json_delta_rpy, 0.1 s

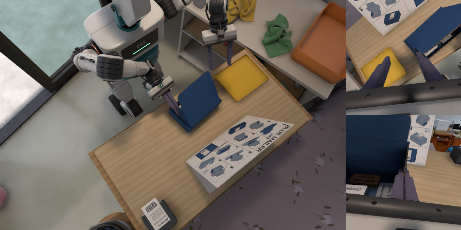R 474 -33 121, 94 2 -35, 1 -100 -3, 2. L 451 213 274, 46 -7 -89, -48 -86 -18, 70. Base. Camera 682 -303 1113, -20 23 -95, 64 77 5

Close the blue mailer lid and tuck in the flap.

{"right": {"grip": 0.00}, "left": {"position": {"x": 4.8, "y": -13.8, "z": 8.4}, "rotation": {"roll": 3.2, "pitch": 2.2, "yaw": -7.3}}}
